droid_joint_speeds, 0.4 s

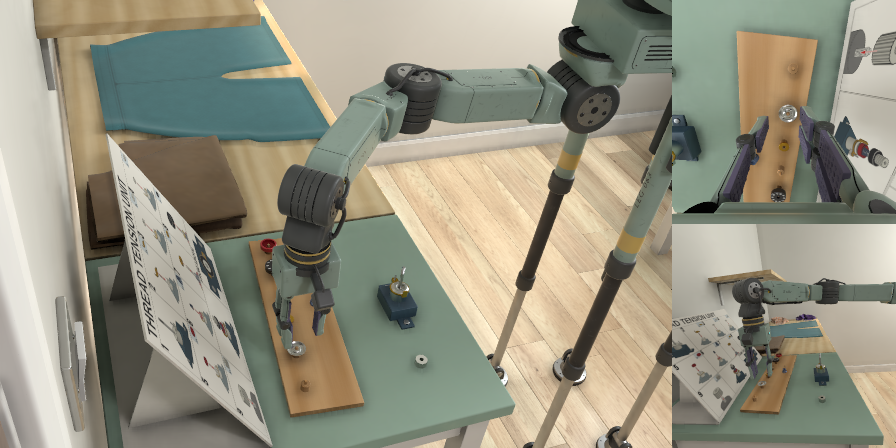R joints -4 96 -89 54 -86 95 -39, 796 347 71, -1 0 -100, 99 14 -1, 39. Torso joints 609. Camera 969 1082 885, -21 -75 -63, -98 20 9

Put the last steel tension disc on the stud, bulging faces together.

[-0.01, -0.03, -0.02, -0.01, -0.02, -0.03, 0.00, 0.67, 0.000]
